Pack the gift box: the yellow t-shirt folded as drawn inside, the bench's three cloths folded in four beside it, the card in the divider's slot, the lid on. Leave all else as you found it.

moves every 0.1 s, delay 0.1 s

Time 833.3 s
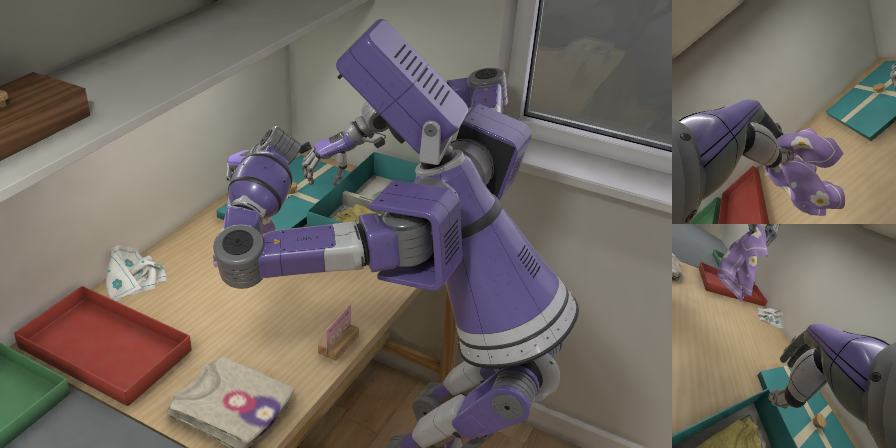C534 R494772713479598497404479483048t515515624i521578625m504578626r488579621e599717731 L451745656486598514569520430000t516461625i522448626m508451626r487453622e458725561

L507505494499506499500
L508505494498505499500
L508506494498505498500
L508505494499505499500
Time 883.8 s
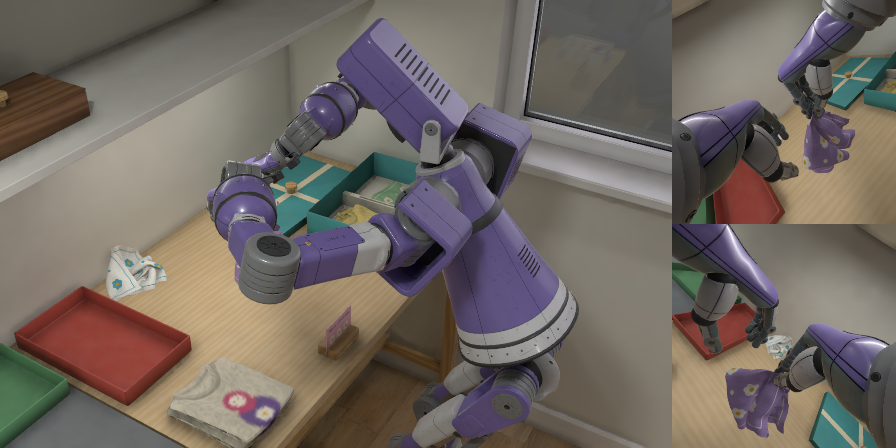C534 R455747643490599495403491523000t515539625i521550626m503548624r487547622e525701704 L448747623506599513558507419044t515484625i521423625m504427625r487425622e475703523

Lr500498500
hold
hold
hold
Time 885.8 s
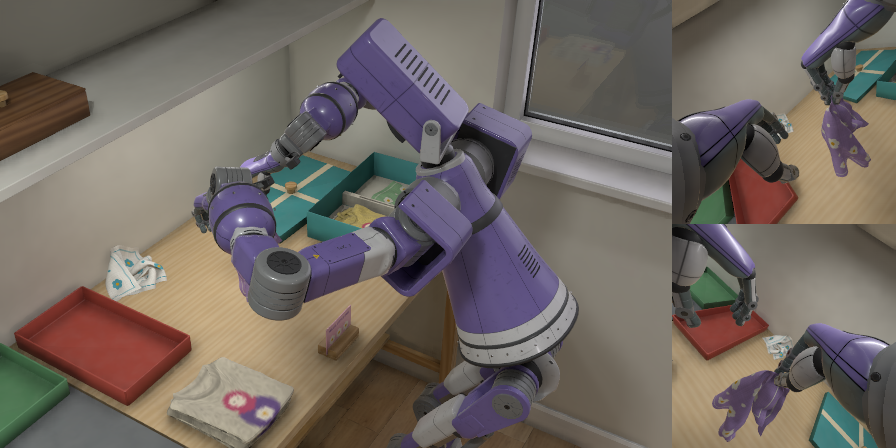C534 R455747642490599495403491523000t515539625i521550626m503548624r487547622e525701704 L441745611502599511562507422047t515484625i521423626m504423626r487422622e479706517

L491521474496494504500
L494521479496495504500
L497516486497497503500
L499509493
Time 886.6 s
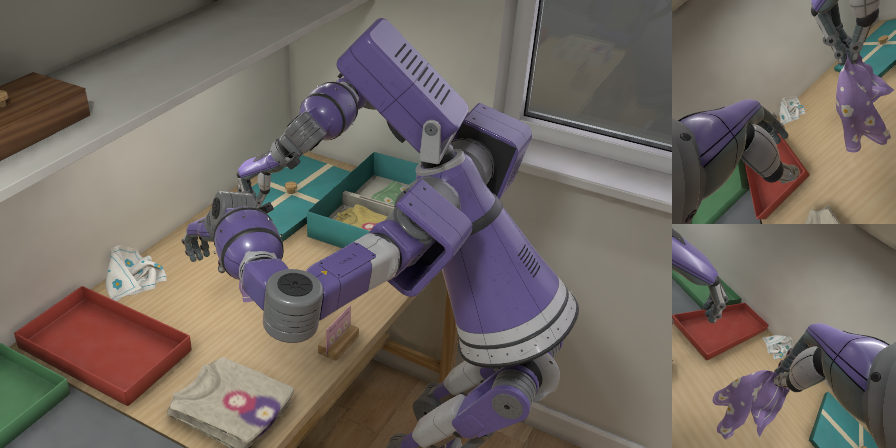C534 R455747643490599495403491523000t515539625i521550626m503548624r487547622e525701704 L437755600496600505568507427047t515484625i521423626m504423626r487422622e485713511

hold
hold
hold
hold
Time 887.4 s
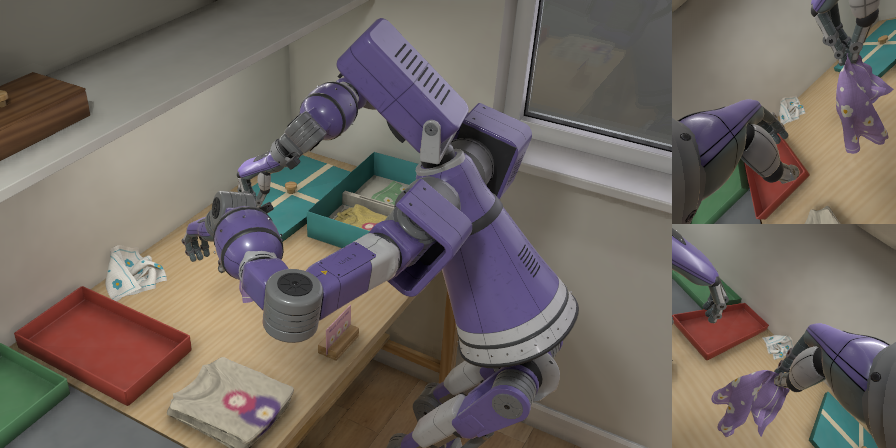C534 R455747643490599495403491523000t515539625i521550626m503548624r487547622e525701704 L437755600496600505568507427047t515484625i521423626m504423626r487422622e485713511

hold
hold
hold
hold
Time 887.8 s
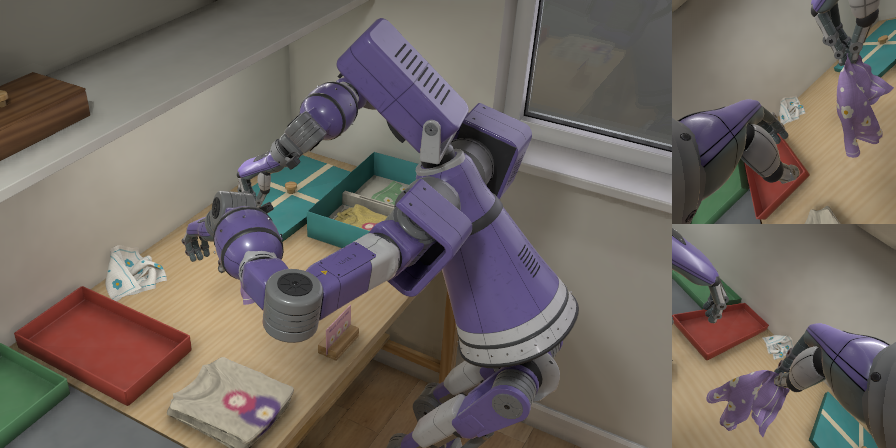C534 R455747643490599495403491523000t515539625i521550626m503548624r487547622e525701704 L437755600496600505568507427047t515484625i521423626m504423626r487422622e485713511

hold
hold
hold
hold
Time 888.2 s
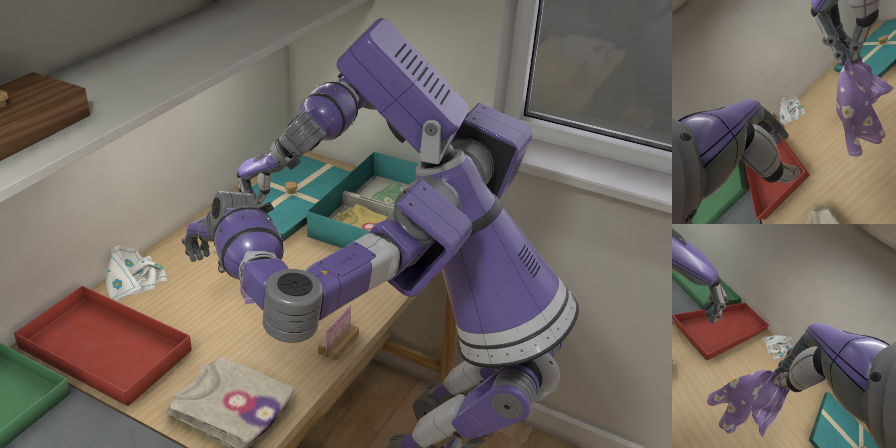C534 R455747643490599495403491523000t515539625i521550626m503548624r487547622e525701704 L437755600496600505568507427047t515484625i521423626m504423626r487422622e485713511

hold
hold
hold
hold
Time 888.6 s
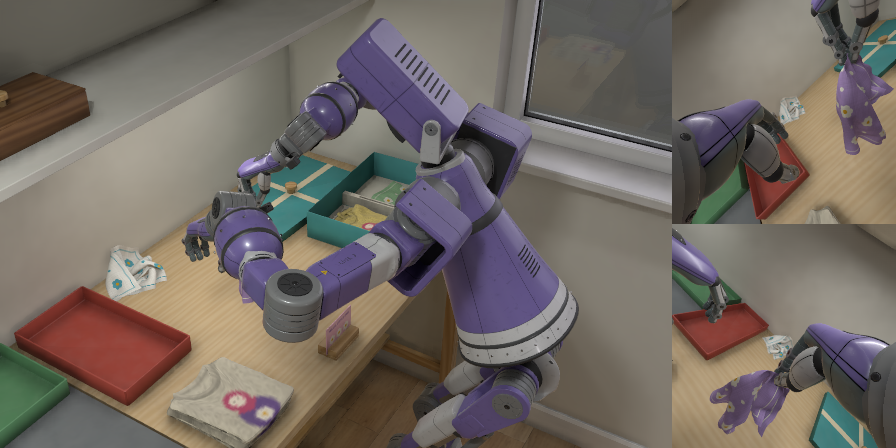C534 R455747643490599495403491523000t515539625i521550626m503548624r487547622e525701704 L437755600496600505568507427047t515484625i521423626m504423626r487422622e485713511

hold
hold
hold
hold
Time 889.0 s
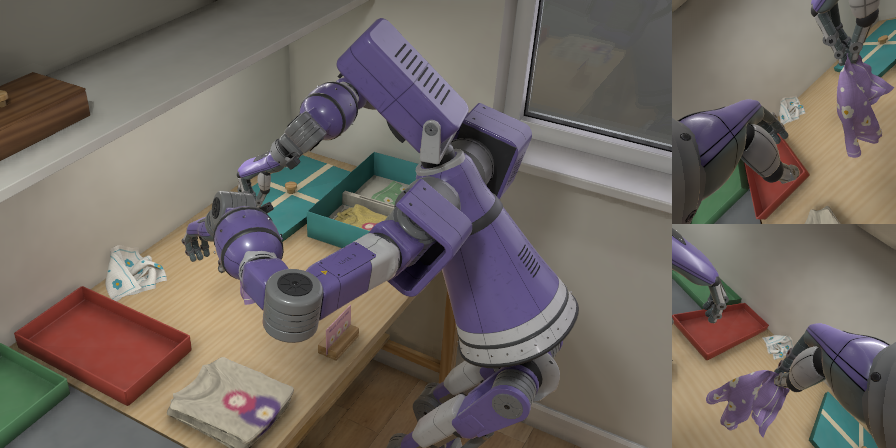C534 R455747643490599495403491523000t515539625i521550626m503548624r487547622e525701704 L437755600496600505568507427047t515484625i521423626m504423626r487422622e485713511

hold
hold
hold
hold
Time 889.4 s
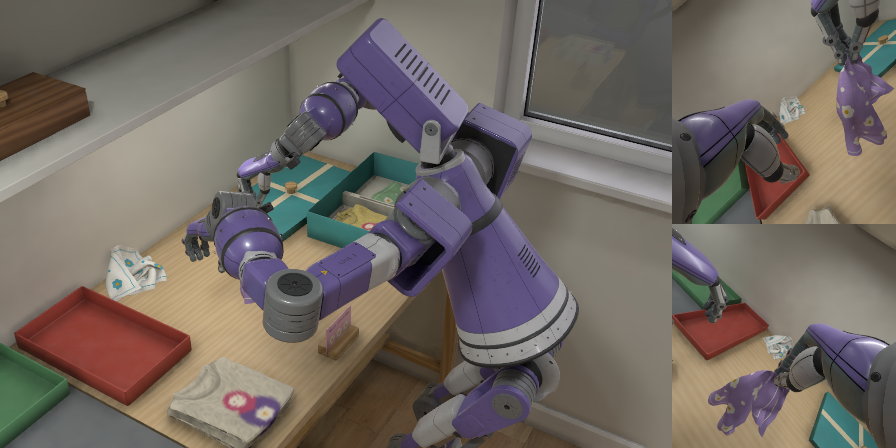C534 R455747643490599495403491523000t515539625i521550626m503548624r487547622e525701704 L437755600496600505568507427047t515484625i521423626m504423626r487422622e485713511

hold
hold
hold
hold
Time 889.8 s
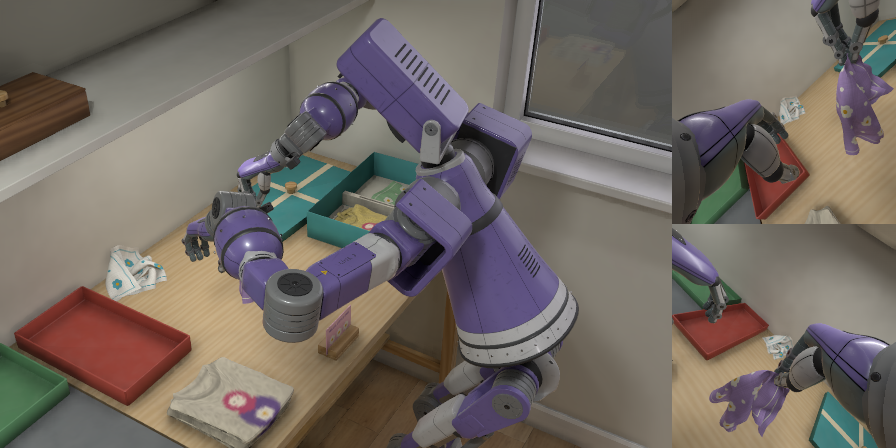C534 R455747643490599495403491523000t515539625i521550626m503548624r487547622e525701704 L437755600496600505568507427047t515484625i521423626m504423626r487422622e485713511

hold
hold
hold
hold
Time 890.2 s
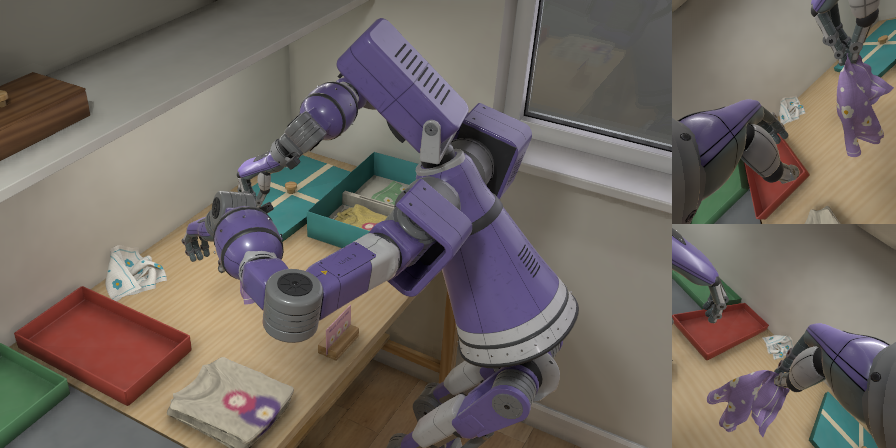C534 R455747643490599495403491523000t515539625i521550626m503548624r487547622e525701704 L437755600496600505568507427047t515484625i521423626m504423626r487422622e485713511

hold
hold
hold
hold
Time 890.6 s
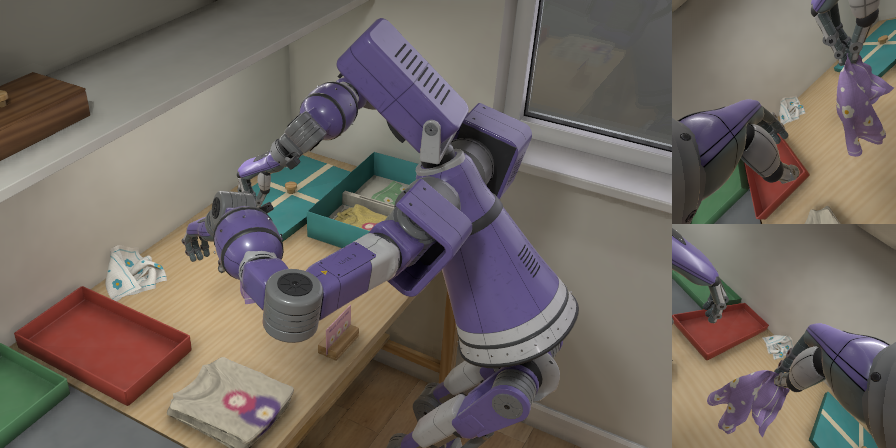C534 R455747643490599495403491523000t515539625i521550626m503548624r487547622e525701704 L437755600496600505568507427047t515484625i521423626m504423626r487422622e485713511

hold
hold
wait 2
R500501500
R500507501500498500500 L501502501
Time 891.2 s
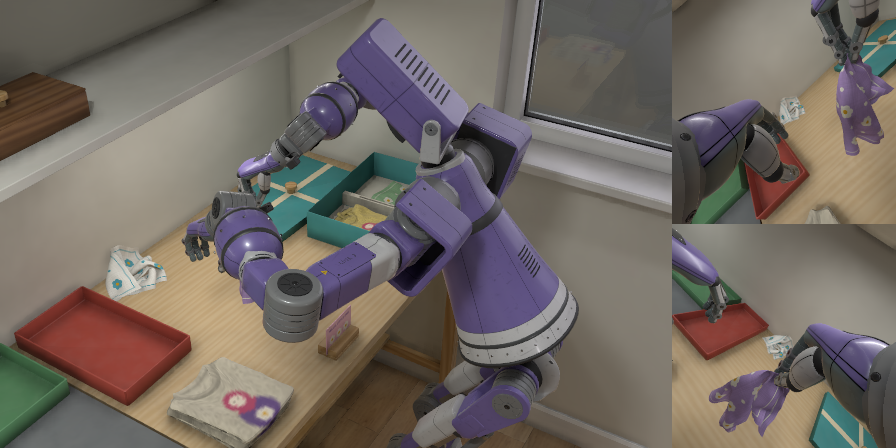C534 R455747643490599495403491523000t515539625i521550626m503548624r487547622e525701704 L437755600496600505568507427047t515484625i521423626m504423626r487422622e485713511

R501514503501497499500 L502505502500499500500
R501522506501496499500 L503509504500498500500
R501527509501495499500 L503511505500498500500
R502530511501494499500 L503512505500498500500
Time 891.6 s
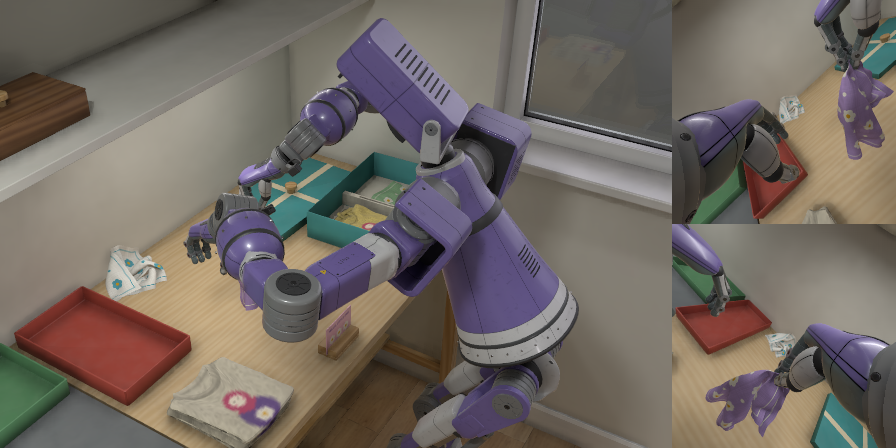C534 R456754644491600496402492518000t515539625i521550626m503548624r487547622e525704705 L438757601496600505569507428047t515484625i521423626m504423626r487422622e485713511

R502529513501495499500e508514511 L504513506500497500500
R503529516501495499500e510513512 L504514507500496500500
R503527519501495500500e513514514 L504513508500496500500
R504527521501495500500e514516514 L506514508500497500500
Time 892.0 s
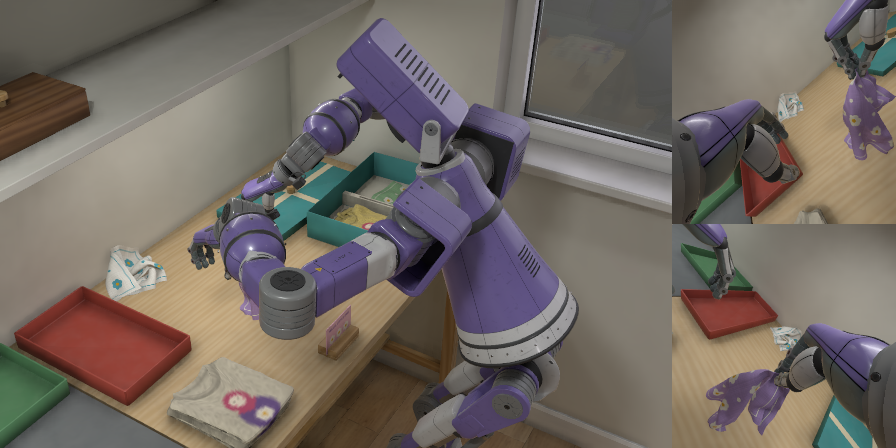C534 R457766650493600497401493510000t515539625i521550626m503548624r487547622e529711710 L440763604496600505573507432047t515484625i521423626m504423626r487422622e483713513

R504527522501496500500e515515514 L506514509500496500500
R503526522501496500500e514513512 L506514509500496500500e491496509
R502525523501496500500 L506514510500496500500
R502525523501497499500 L507514512500496501500
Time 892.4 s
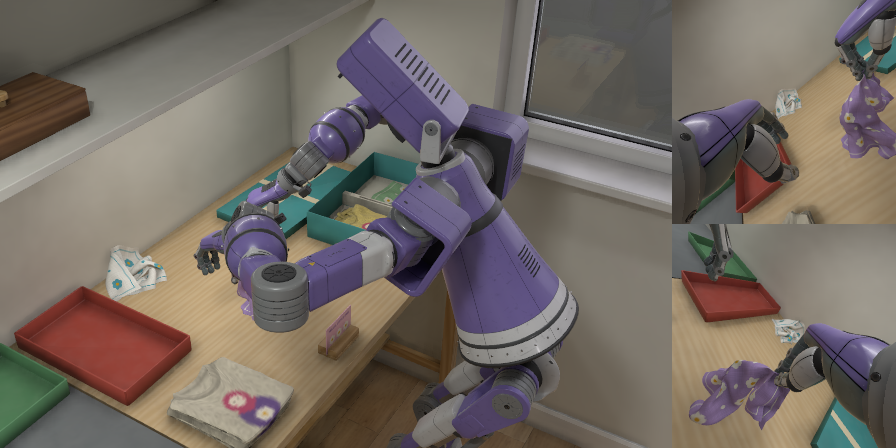C534 R458777659493600498400493504000t515539625i521550626m503548624r487547622e534717716 L442769608495600505576507436047t515484625i521423626m504423626r487422622e480712516

R502524524501497499500 L508515512500496500500
R502523525501497499500 L509514513500496500500
R503523525501497499500 L508514513500495500500
R503522525501496500500 L508515514500495500500
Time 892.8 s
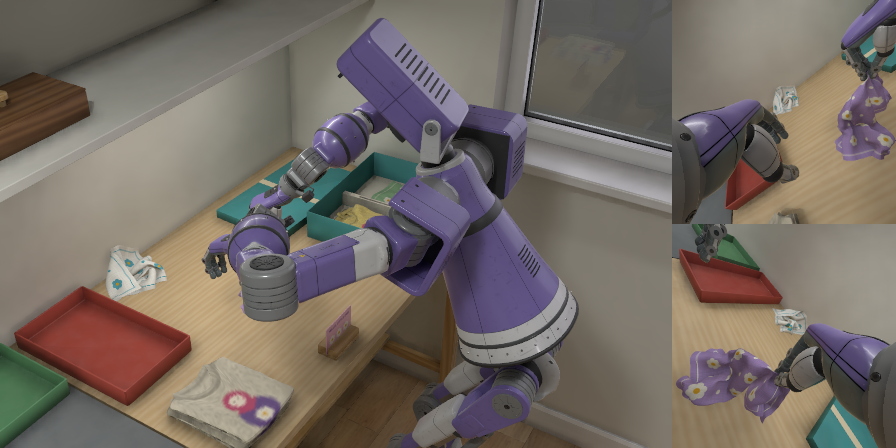C534 R459788670495600499400495499000t515539625i521550626m503548624r487547622e540722719 L445775613495600504580507440047t515484625i521423626m504423626r487422622e475711521

R503520527501496500500e512504507 L508515513500495500500
R503520528501497500500e512502507 L508516514500495500500
R503518528500497500500 L507516515499494499500e485501524
R503517526500497500500 L506515514499494499500e486501526
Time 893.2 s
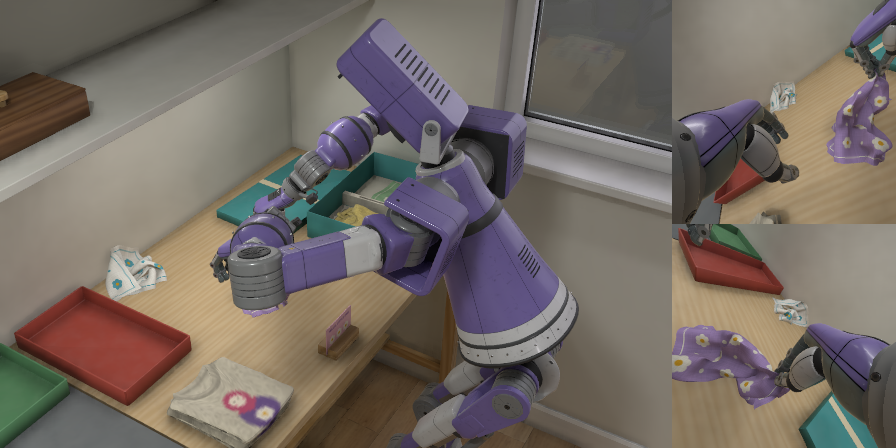C534 R460796681495600500400495494000t515539625i521550626m503548624r487547622e545724722 L449781619495600504584507447047t515484625i521423626m504423626r487422622e469713529

R502514524500497500500 L505513513500495500500e489502523
R503513518 L504512509500497500500e492504517
R501505514500499501500 L503506508500498500500
R502505507 L502505504
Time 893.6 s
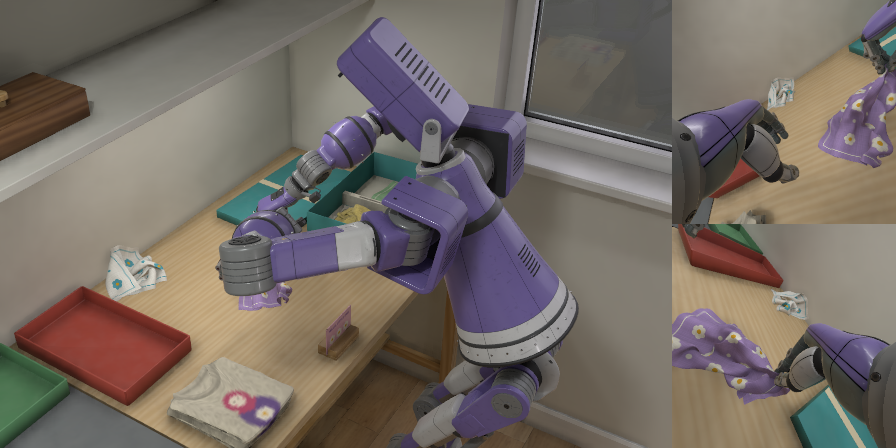C534 R461802690495600499401495490000t515539625i521550626m503548624r487547622e549725724 L451786624495600503588506452047t515484625i521423626m504423626r487422622e464713539

hold
L500501500
hold
hold
hold
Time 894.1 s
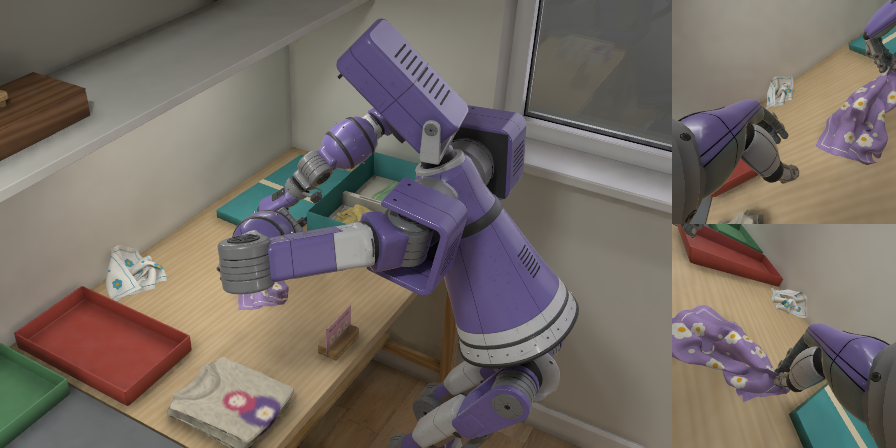C534 R461802691495600500401495490000t515539625i521550626m503548624r487547622e550726725 L451787624495600503588505453047t515484625i521423626m504423626r487422622e463714541

L500501502500503500500t500499500i500501500m500501500r500501500
L499502504500507500500
R500501500 L498504507500510500500
L498505509500513499500
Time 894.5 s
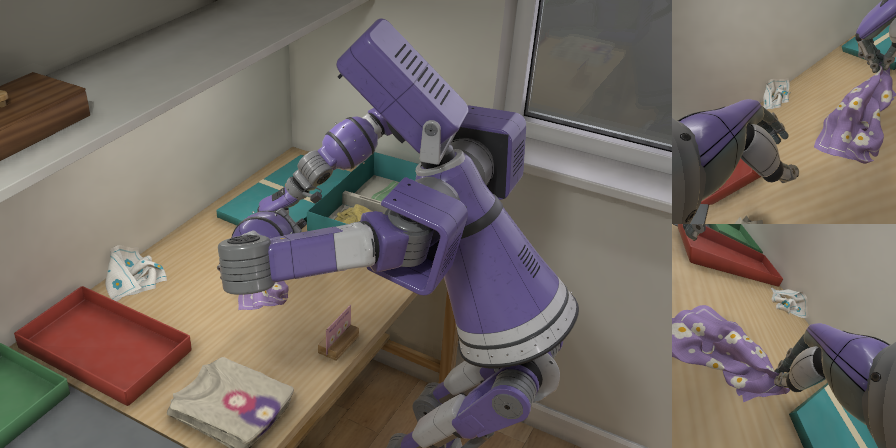C534 R461802691495600500401495490000t515539625i521550626m503548624r487547622e550726725 L451788626496600503585505447045t515483625i521423626m504423625r487423622e463714541

R500502500 L498507511500515499500
R500502500 L497508512500516500500
R500502500 L498510512500516500500
R500502500 L498511512500516500500e497497509
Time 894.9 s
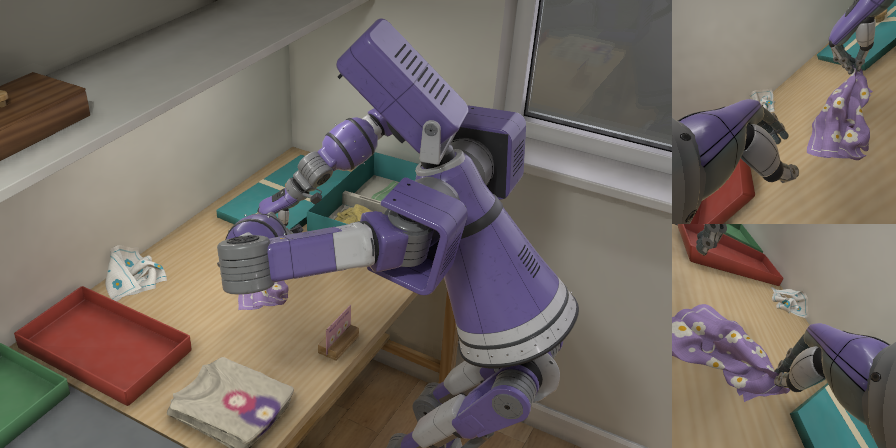C534 R461803691495600500401495490000t515539625i521550626m503548624r487547622e550726725 L450791630497600503571504430045t515483625i521424626m504423625r487423622e463714541

R500503500 L498511512500516500500e497498509
R500504500 L498511513500517500500e496498512
R500504500 L498513513500516499500e496503512
R501504500 L498514513500516499500e496506512
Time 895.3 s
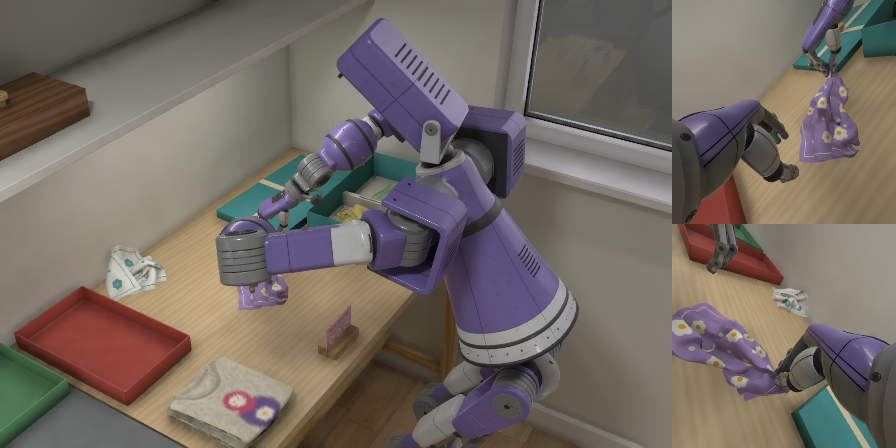C534 R461804691494600500401494490000t515539625i521550626m503548624r487547622e549727724 L449795635498600503556504417045t515483625i521424626m504423625r487423622e462714545

R499502500 L498513513500516500500e496506513
R500506500 L498516512500516500500e496507515
R500506500 L498517513500516500500e496507517
R500506500 L498518514500516500500e496503521
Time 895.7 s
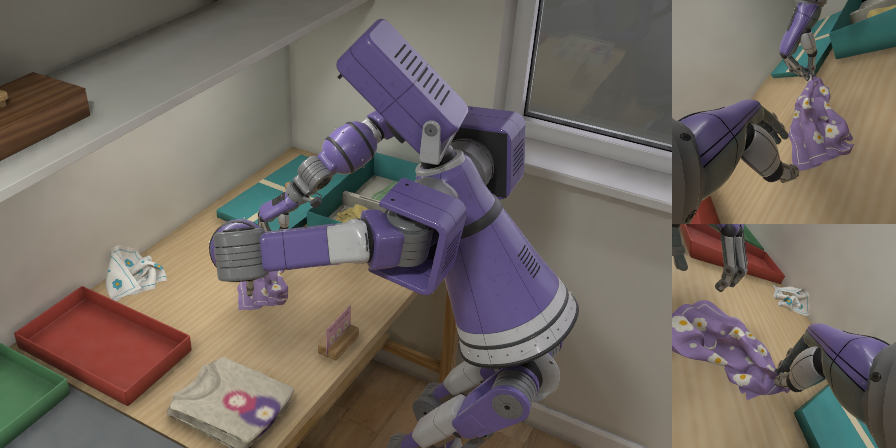C534 R461806691495600500401495490000t515539625i521550626m503548624r487547622e549728724 L448802641499600503532503405045t515483625i521424626m504423625r487423622e460716551

R501509500 L499520512500515500500e495502526
R500507500 L497516512500514500500e497501522
R500506500 L498514508500510500500e498506516
R499502500 L498509507501507501500
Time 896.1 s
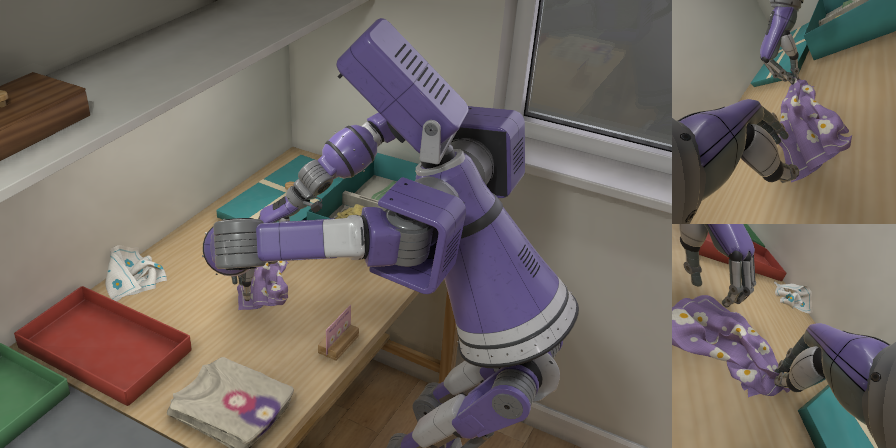C534 R461809691495600500401495490000t515539625i521550626m503548624r487547622e549730724 L447809646500600503512503401045t515483625i521424626m504423625r487423622e458717561

L500508502500504500500
R500500500
L500500500
hold
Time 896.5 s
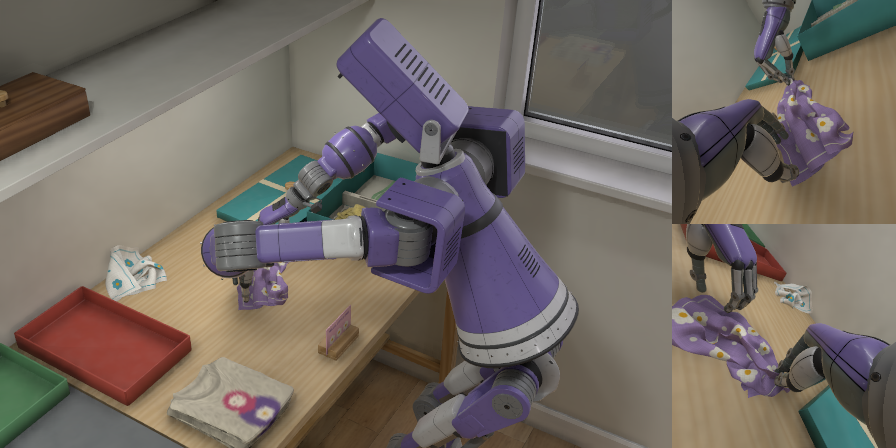C534 R461810691495600500401495490000t515539625i521550626m503548624r487547622e549730724 L447811647500600503507503400045t515483625i521424626m504423625r487423622e458720563

hold
L501505500
L501510500
L501514501e501513500
L500513502e501514500
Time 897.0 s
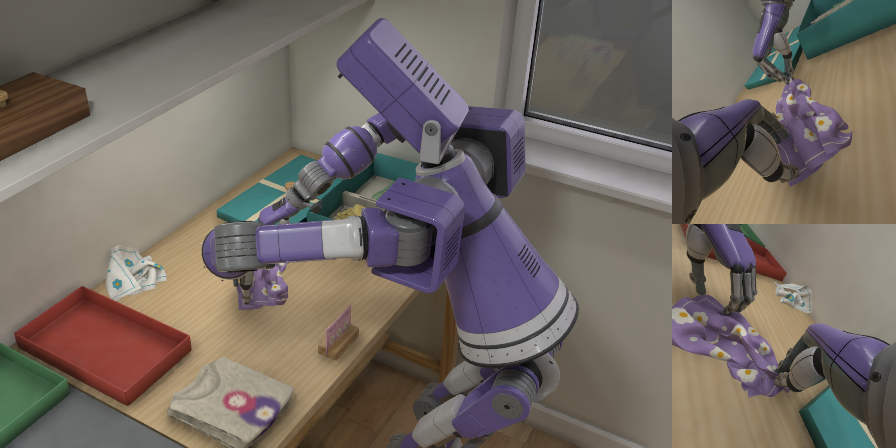C534 R461810691495600500401495490000t515539625i521550626m503548624r487547622e549730724 L447813647500600503507503400045t515483625i521424626m504423625r487423622e458721564

L500508500
hold
Lt500499500
Lt500499500
